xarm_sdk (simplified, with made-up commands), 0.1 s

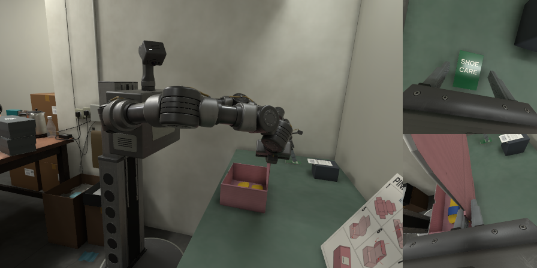R 624 -80 204, -9 78 -62, 99 11 0, 8. L 733 535 38, 41 3 -91, 7 -100 0, 84. Base. Camera 663 -970 493, -33 92 -23, 94 34 3
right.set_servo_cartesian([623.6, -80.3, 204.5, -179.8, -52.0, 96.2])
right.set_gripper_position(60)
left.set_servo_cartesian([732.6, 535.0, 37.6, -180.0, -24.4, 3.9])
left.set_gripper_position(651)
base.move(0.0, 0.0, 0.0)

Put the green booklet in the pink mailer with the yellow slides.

right.set_servo_cartesian([623.9, -80.1, 203.3, -179.8, -51.8, 96.3])
right.set_gripper_position(44)
left.set_servo_cartesian([732.6, 535.0, 19.7, -180.0, -24.5, 3.9])
